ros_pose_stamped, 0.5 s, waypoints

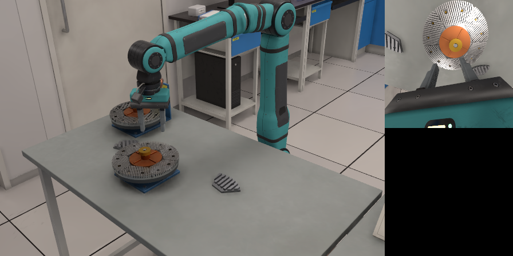R 603 -147 157, 0 -1 -100, 49 -87 1, 52. Camera 1467 632 753, -72 -52 -46, -57 82 -4
pose: {position: {x: 0.6033, y: -0.1474, z: 0.1571}, orientation: {x: 0.967, y: 0.254, z: 0.000, w: 0.003}}
gripper: {position: 0.0520}

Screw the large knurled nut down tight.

pose: {position: {x: 0.5570, y: -0.1345, z: 0.1740}, orientation: {x: 0.967, y: 0.255, z: -0.001, w: 0.002}}
